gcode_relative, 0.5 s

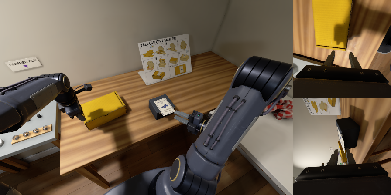R 321 -342 92, 88 44 -20, -22 1 -97, 25. L 496 98 142, 16 -3 -99, -98 -12 -15, 45. Base. Camera 45 -36 634, 62 -29 -73, -43 -90 0

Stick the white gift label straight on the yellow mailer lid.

T1 G91 G1 X33.9 Y16.8 Z-8.3 A-0.2 B-0.4 C0.1 S25.2
T2 G91 G1 X86.6 Y2.0 Z18.7 A-9.4 B7.1 C-1.1 S0.1
